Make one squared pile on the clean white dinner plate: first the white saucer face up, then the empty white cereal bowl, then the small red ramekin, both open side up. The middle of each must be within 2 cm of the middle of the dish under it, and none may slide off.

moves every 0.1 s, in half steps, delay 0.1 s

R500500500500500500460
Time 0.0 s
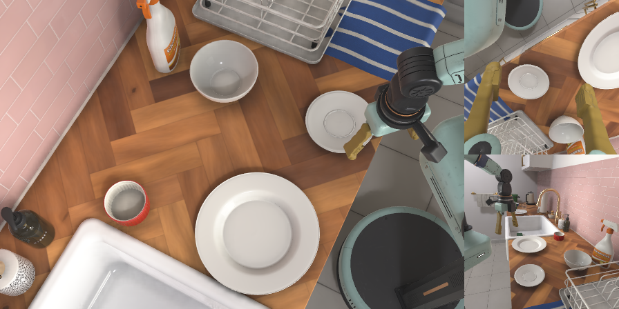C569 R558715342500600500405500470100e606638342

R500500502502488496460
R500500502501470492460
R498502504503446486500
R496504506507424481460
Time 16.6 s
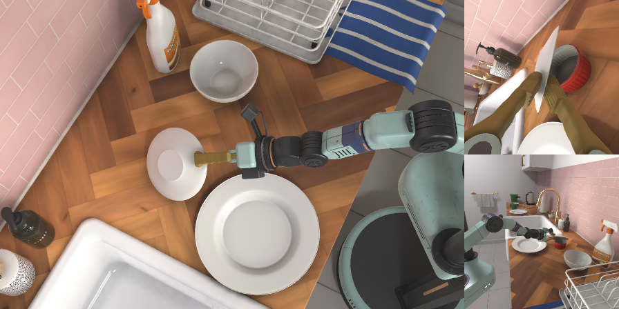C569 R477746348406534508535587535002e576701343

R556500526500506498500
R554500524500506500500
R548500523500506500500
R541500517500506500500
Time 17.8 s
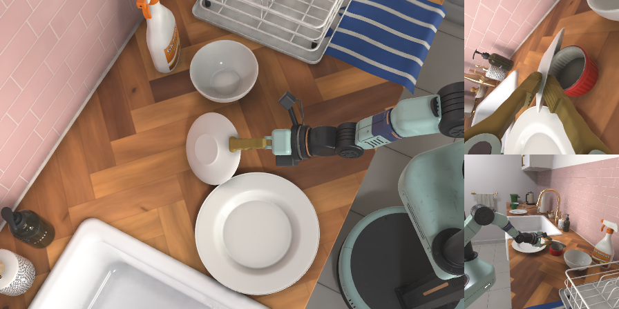C569 R492746355407535513537587533001e585691345

R483440493
R487422493498500500500
R493420486484506503500
R500430478464512505500
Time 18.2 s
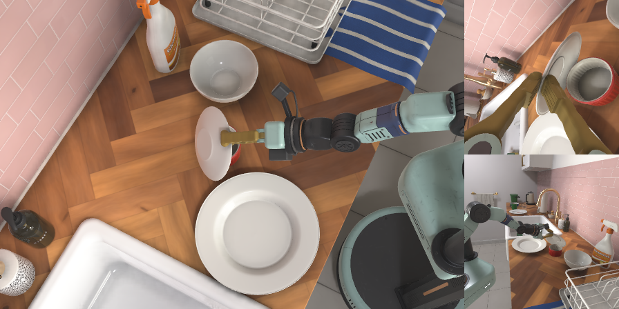C569 R489733353408536513538587531002e588688344

R510462469444518504500
R518490465428522505500
R521506464422524504500
R524510466420524504500
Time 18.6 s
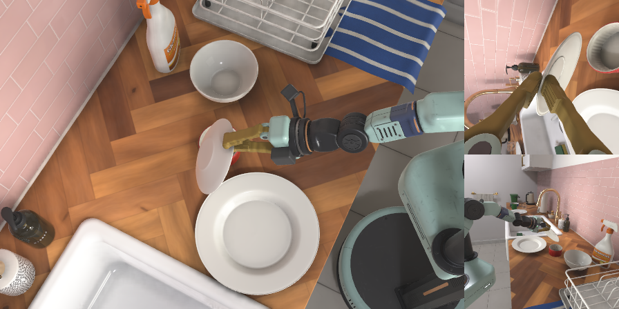C569 R491726347408538510536592486002e592685342

R526510468420526502500
R526510468420526500500
R526510468420526498500
R526508468421528496500
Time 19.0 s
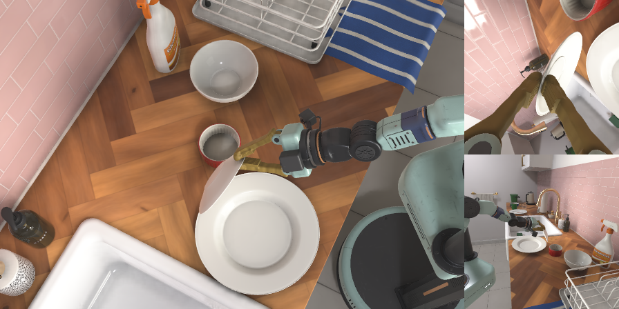C569 R496729340409541504528567431002e596683340

R528506468421528494500
R528506470421528494500
R528506470421530494500
R528506470421532492500
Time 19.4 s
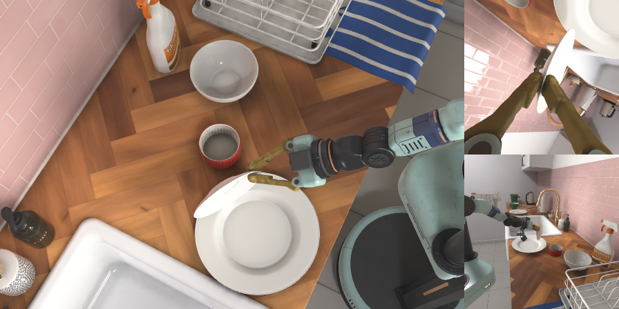C569 R502731334411545498511517402001e600681339

R528506470423532490500
R528510472423532490500
R528512472425532489500
R530512472425534487500
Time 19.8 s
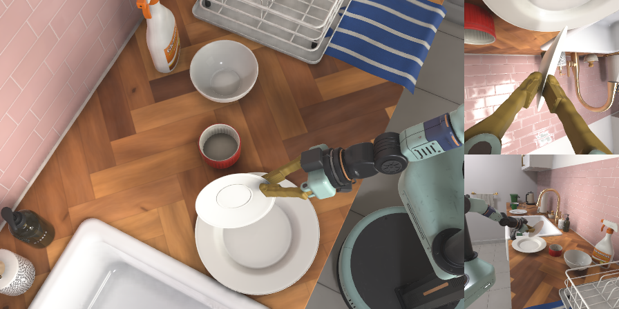C569 R508733328413549493487462408001e603679339

R528512474429534485500
R528514476431532487500
R526514478435530487500
R527518480439530486500
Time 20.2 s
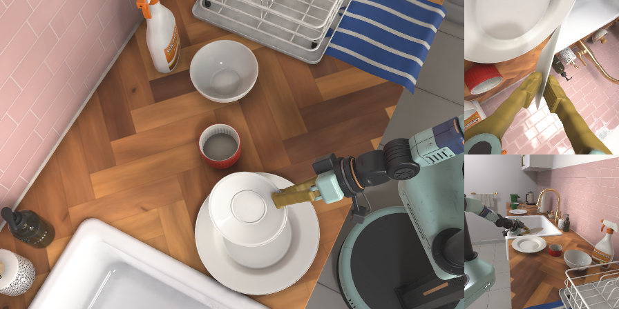C569 R514736322416552487463426444002e606679338

R525532482443528486500
R521546482449524488500
R513552489465516490500
R508550495484508495500
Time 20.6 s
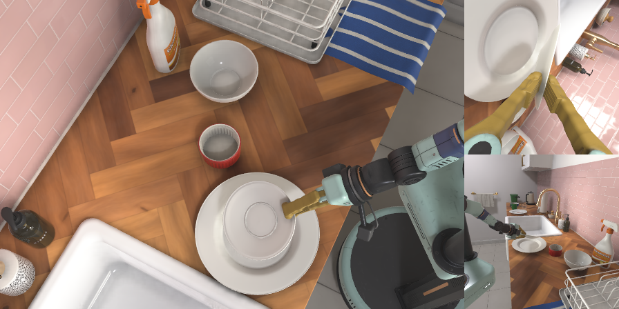C569 R518744319418554482448416483002e606679338

R504530500
R502510500
hold
hold
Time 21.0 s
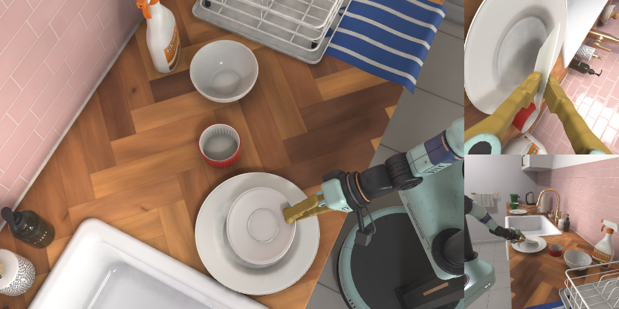C569 R519749318418555482447416488002e602680337

hold
R500514502
R502528502
R502534500
R502528500
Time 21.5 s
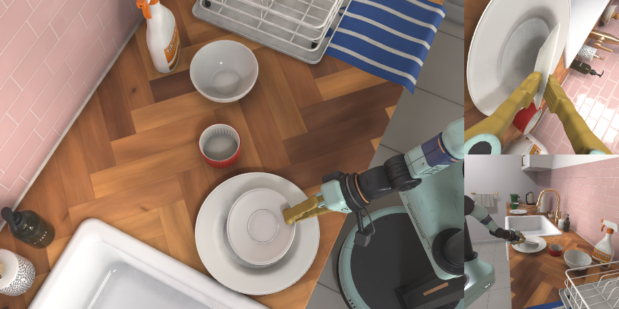C569 R519752319418555482447416488002e599681336

R502526500
R502526500
R500524500
R500522500
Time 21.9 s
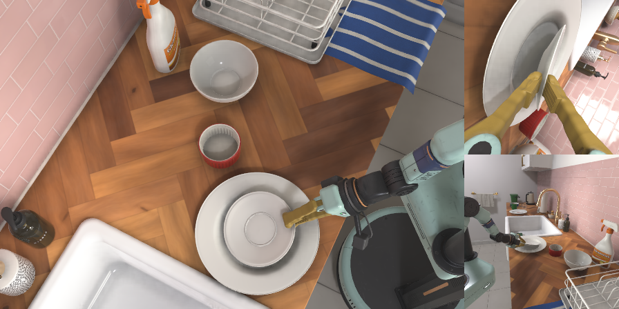C569 R519758318418554482447416488001e595684335

R502514502
R502506502
hold
hold
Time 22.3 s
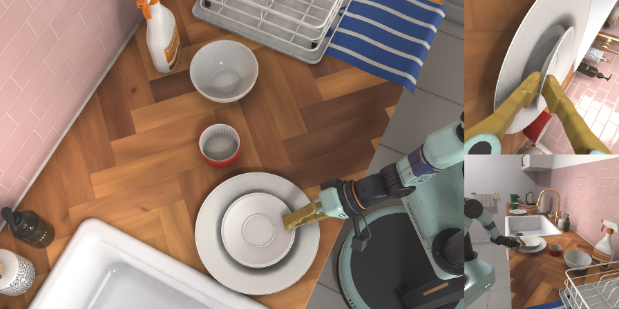C569 R519762318418554482447416488001e592685335

R500500500500500500510
hold
hold
hold
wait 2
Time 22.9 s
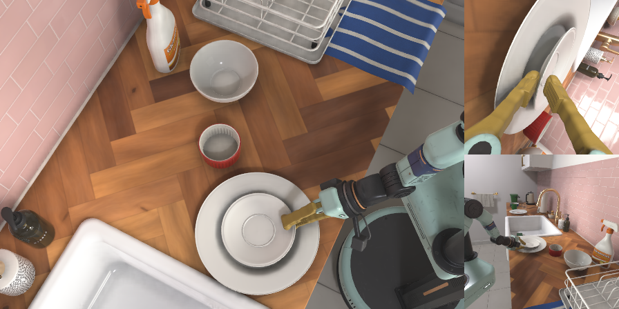C569 R519762318418554482447416488015e592685335

hold
hold
R514492503
R527478506
